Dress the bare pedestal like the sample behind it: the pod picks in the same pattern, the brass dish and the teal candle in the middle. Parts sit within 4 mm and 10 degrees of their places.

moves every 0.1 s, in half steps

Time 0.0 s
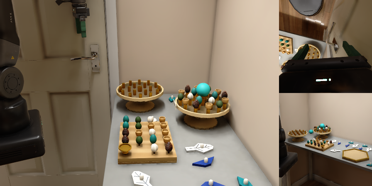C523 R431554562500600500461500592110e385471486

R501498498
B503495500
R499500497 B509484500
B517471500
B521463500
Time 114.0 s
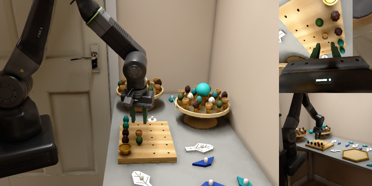C523 R501618461505598520403500523034e447483458

R495506485
hold
hold
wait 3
R499500502
hold
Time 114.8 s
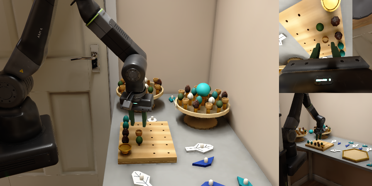C523 R500619459505598520403500523034e448483458

hold
R497498501
hold
R497502501
R498522499
R498544499
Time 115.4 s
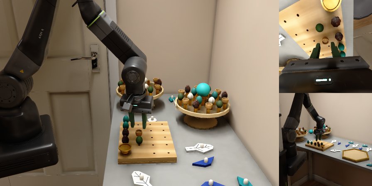C523 R500622459505598520403500523034e449484458

R499548502
R497538501
R498520499
hold
hold
hold
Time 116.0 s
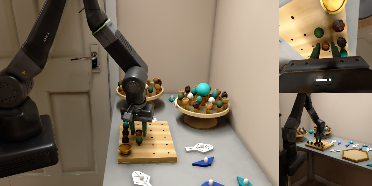C523 R500629459505598520403500523034e456489458

R497498501500500500488
hold
hold
hold
R498488499
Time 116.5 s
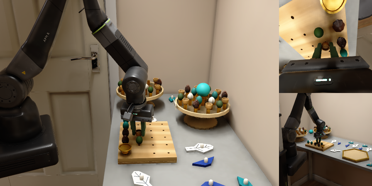C523 R500629459504598520403500523024e456489459

R498470499500500500496
R498446506
R498422516
R497414535
R496418559
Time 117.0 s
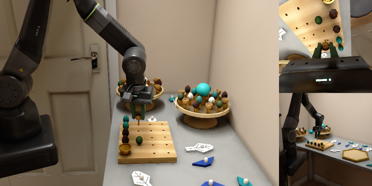C523 R500612464505598520403500523024e443481459

R497430578
R497442589
R499450596
R498456598
R497464600
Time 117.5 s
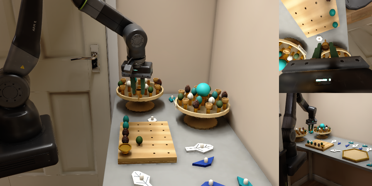C523 R500598487504598519403500523024e431476467

R498468603
R497470604
R497474604
R497478604
R497482604
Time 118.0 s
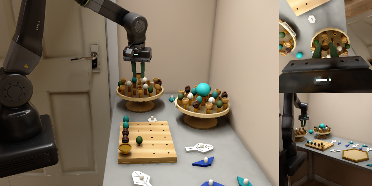C523 R500591518504598519403500523024e429477476

R497486604
R497488606
R497494606
R497498604
R498504603
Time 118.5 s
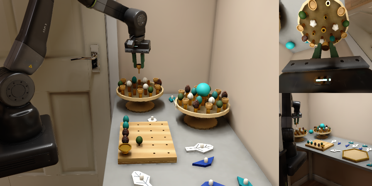C523 R500589547504598519403500523024e431483490

R497510600
R496516587
R497516561
R499512534
hold
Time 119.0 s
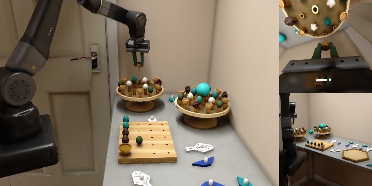C523 R500593565504598520403500523024e434490502

hold
hold
R499498497
hold
R500498496
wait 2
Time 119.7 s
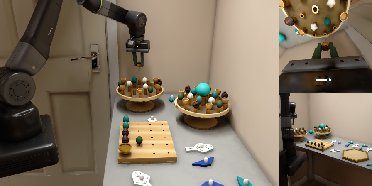C523 R500593564504598520403500523024e434490502

hold
R499524497
R499548497
R500552500
R498540499
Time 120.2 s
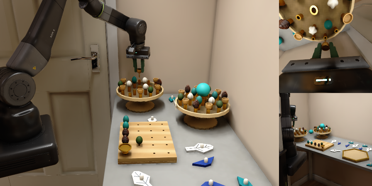C523 R501601564504598520403500523024e437493504

R497534497
R499532497
R501528498
R499524497
R499514497
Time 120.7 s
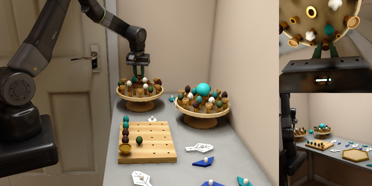C523 R500610564504598520403500523024e439496507

hold
hold
R499498497501500498510
R499498497501500498509
hold
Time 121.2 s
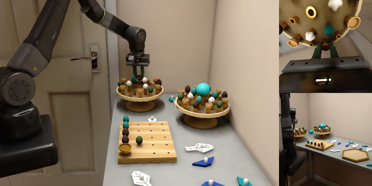C523 R500610564505598520403501523024e439496507

hold
hold
hold
R499488497
R499468497
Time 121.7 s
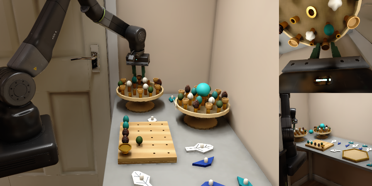C523 R500610564505598520403500523033e439496507

R500454485
R500452461
R500462434499500502500
R500476408
R500492390497500501500
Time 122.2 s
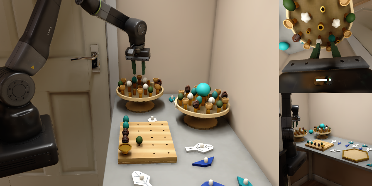C523 R500600551505598520403500523033e435488497

R500500386
R500506386
R502510387497500501500
R501514389
R501516389
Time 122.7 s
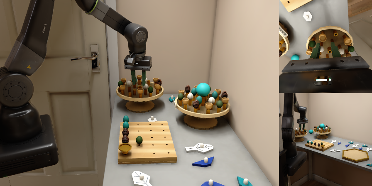C523 R501602518504598519403499522033e435482483

R501516389496500499500
R499520388
R500520390
R500520390497500501500
R500522390
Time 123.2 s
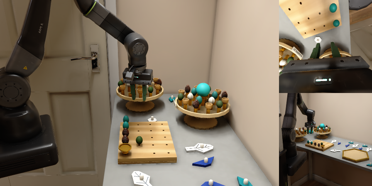C523 R501608488504598517403500522033e437480472

R500526390496500500500
R500526390
R500526392
R500526392
R499526394497500501500
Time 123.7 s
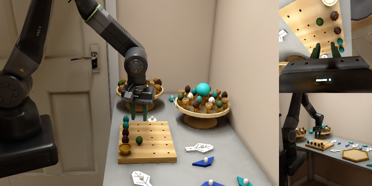C523 R501615459503599516403500522033e444481460

R499524409496500500500
R500518434
R498512461
R498504484
hold
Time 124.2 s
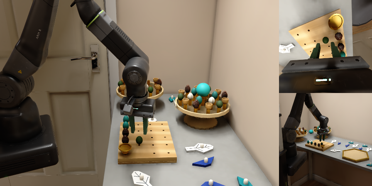C523 R501619446503599514402500522033e449484453

hold
hold
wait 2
R499498502
R499498504
hold
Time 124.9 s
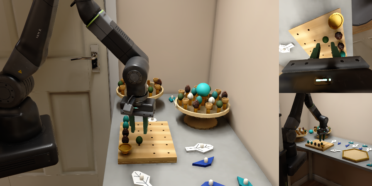C523 R501619447503599514403500522033e449484453

hold
R498500499
R498504499
R498524499
R497544501
R497548501
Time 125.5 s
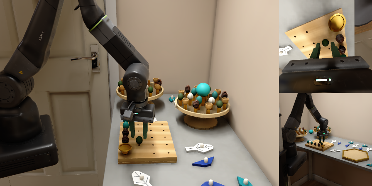C523 R501625447503599514403500522033e453486453

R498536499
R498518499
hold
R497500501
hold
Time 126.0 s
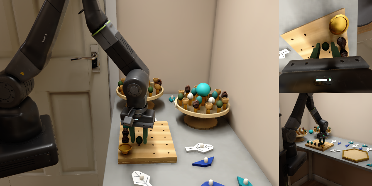C523 R501629447503599514403500522033e457489453

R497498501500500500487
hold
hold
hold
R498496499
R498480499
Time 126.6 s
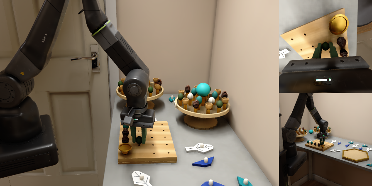C523 R501629447503599514403500522024e457489453

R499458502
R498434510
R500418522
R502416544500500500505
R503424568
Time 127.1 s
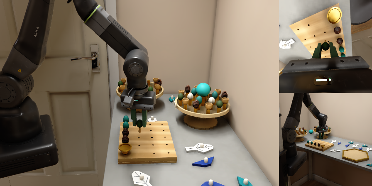C523 R501612452503599514403500522024e443481456

R505438586
R506448593
R507458595
R507464597
R507470602
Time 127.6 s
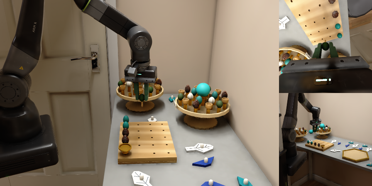C523 R504598476503599513403500522023e434477464

R507472602
R507478602
R507480602
R508482604
R506486604
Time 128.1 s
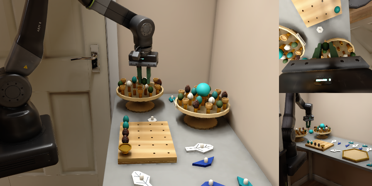C523 R506593501503599513403500522023e433479475

R506490604
R508490604
R508492604
R506496604
R506500604
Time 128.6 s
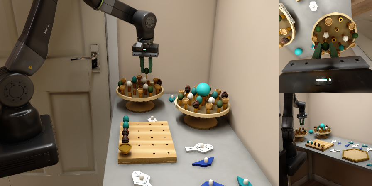C523 R509591533503599513403500522023e437484488

R507502602
R508504600
R508506594
R505506573
R504506551
